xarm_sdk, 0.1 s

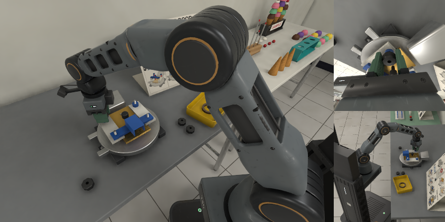R 483 -311 98, 0 0 -100, 4 -100 0, 30. Base. Camera 311 108 529, -8 -70 -71, -100 9 2
arm.set_servo_cartesian([482.9, -311.4, 97.5, -180.0, -0.1, 2.3])
arm.set_gripper_position(274)
base.move(0.0, 0.0, 0.0)

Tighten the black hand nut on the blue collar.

arm.set_servo_cartesian([482.7, -311.4, 97.8, -180.2, -0.4, 1.7])
arm.set_gripper_position(4)
base.move(0.1, 0.0, 0.0)
